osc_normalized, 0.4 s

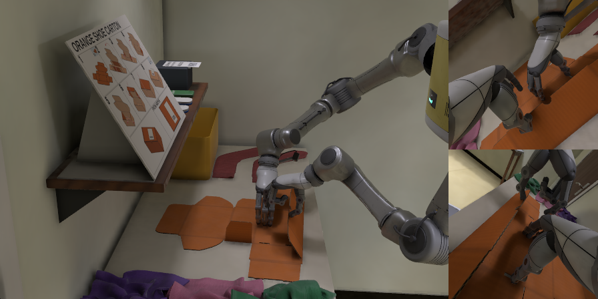R 536 -181 17, 2 2 -100, 16 99 2, 95, tips 10 -4 135, 25 109 135, 8 106 136, -11 109 131. L 514 -83 83, 21 -7 -98, -93 30 -22, 39, tips 13 -13 128, 16 -89 129, 7 -47 80, -10 -44 71. Base. Camera 673 1338 803, 0 -94 -35, -100 -1 1

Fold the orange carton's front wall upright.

[0.000, 0.000, 0.000, 0.000, 0.000, 0.000, -0.99, 0.000, -0.008, -0.006, 0.000, 0.000, 0.000, -0.007, 0.018, 0.000, 0.000, 0.000, 0.000, 0.066, -0.009, -0.073, 0.000, 0.000, 0.000, 0.29, 0.000, 0.000, 0.000, 0.000, 0.000, 0.000, 0.000, 0.000, 0.000, 0.000, 0.000, 0.000, 0.000, 0.000, 0.000]
